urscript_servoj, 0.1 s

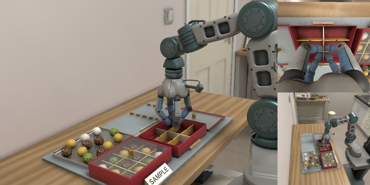R joints 73 -70 4 112 -2 63 -46, 438 -167 89, 1 2 -100, 70 71 2, 19, tips 0 -19 157, 19 0 157, 0 19 157, -19 0 157. Torso joints 523. Base. Camera -88 697 520, 59 -75 -30, -80 -60 -5
servoj([1.2727, -1.2256, 0.0659, 1.9589, -0.0363, 1.1061, -0.8043])
rq_move(226)
set_thumb([0.000, -0.019, 0.157])
set_index([0.019, 0.000, 0.157])
set_middle([0.000, 0.019, 0.157])
set_ring([-0.019, 0.000, 0.157])
set_torso([0.523])
set_base([0.000, 0.000, 0.0000])

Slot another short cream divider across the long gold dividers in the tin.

servoj([1.2424, -1.2029, 0.0773, 1.9168, -0.0284, 1.1441, -0.7424])
rq_move(180)
set_thumb([0.000, -0.037, 0.157])
set_index([0.037, 0.000, 0.157])
set_middle([0.000, 0.037, 0.157])
set_ring([-0.037, 0.000, 0.157])
set_base([0.000, 0.000, 0.0002])
